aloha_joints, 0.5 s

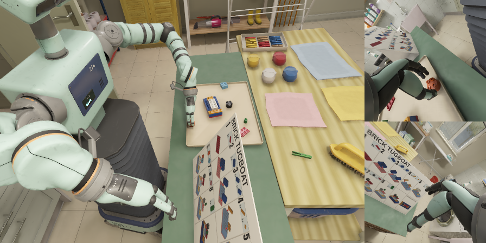R joints 17 129 -4 119 122 -55 49, 429 -362 352, -1 0 -100, 100 0 -1, 81, tips 13 -10 103, 18 89 104, 3 90 105. L joints 47 64 -63 117 88 -49 -4, 390 143 39, 0 0 -100, -27 96 0, 40, tips 13 -13 104, 20 -65 105, 6 -66 105. Torso joints 260. Base. Camera 570 -484 748, -23 64 -74, 97 22 -11
[0.825, 1.120, -1.101, 2.042, 1.542, -0.861, -0.077, 0.49, 0.013, -0.013, 0.104, 0.020, -0.065, 0.105, 0.006, -0.066, 0.105, 0.298, 2.252, -0.066, 2.073, 2.133, -0.953, 0.861, 1.00, 0.013, -0.010, 0.103, 0.018, 0.089, 0.104, 0.003, 0.090, 0.105, 0.260, 0.000, 0.000, 0.000]

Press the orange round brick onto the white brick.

[0.801, 1.098, -1.111, 2.011, 1.517, -0.841, -0.101, 0.50, 0.013, -0.014, 0.104, 0.020, -0.065, 0.105, 0.006, -0.065, 0.105, 0.298, 2.252, -0.066, 2.073, 2.134, -0.953, 0.861, 1.00, 0.013, -0.010, 0.103, 0.018, 0.089, 0.104, 0.003, 0.090, 0.105, 0.260, 0.000, 0.000, 0.000]
